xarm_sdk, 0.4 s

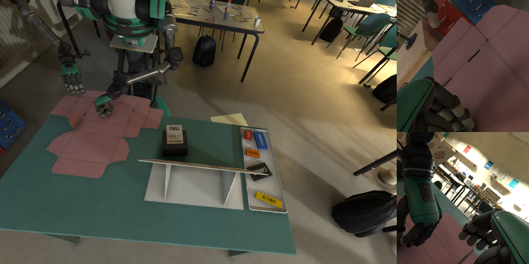R 522 -118 900, 44 27 -85, 72 45 52, 59, tips 15 10 124, 21 84 125, 4 84 125, -13 84 122, -28 86 109. L 561 0 797, 18 -1 -98, -1 100 -1, 0, tips 13 -40 122, 21 -49 124, 4 -50 125, -12 -51 122, -28 -53 109. Base. Camera 1220 448 1557, -62 6 -78, -7 99 13
right.set_servo_cartesian([522.3, -118.3, 899.6, 148.6, 0.3, 121.9])
right.set_gripper_position(518)
right.move_thumb(15.0, 10.3, 124.5)
right.move_index(21.3, 83.7, 125.4)
right.move_middle(3.8, 83.9, 125.3)
right.move_ring(-12.8, 84.2, 121.7)
right.move_little(-27.9, 86.3, 109.2)
left.set_servo_cartesian([561.1, 0.2, 797.4, -179.4, 10.1, -179.5])
left.set_gripper_position(0)
left.move_thumb(13.4, -40.1, 122.4)
left.move_index(21.4, -48.9, 123.8)
left.move_middle(4.0, -49.5, 124.7)
left.move_ring(-12.2, -50.5, 121.6)
left.move_little(-27.9, -53.3, 109.3)
base.move(0.0, 0.0, 0.0)

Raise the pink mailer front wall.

right.set_servo_cartesian([455.8, -102.2, 867.8, 142.3, -1.6, 106.4])
right.set_gripper_position(531)
right.move_thumb(15.0, 8.8, 124.5)
right.move_index(21.3, 83.9, 125.4)
right.move_middle(3.9, 84.0, 125.4)
right.move_ring(-12.7, 84.4, 121.7)
right.move_little(-27.8, 87.2, 109.2)
left.set_servo_cartesian([558.5, 3.2, 787.2, -180.2, 9.6, -179.7])
left.move_thumb(13.3, -42.4, 122.3)
left.move_index(22.5, -53.2, 125.8)
left.move_middle(4.1, -49.2, 124.5)
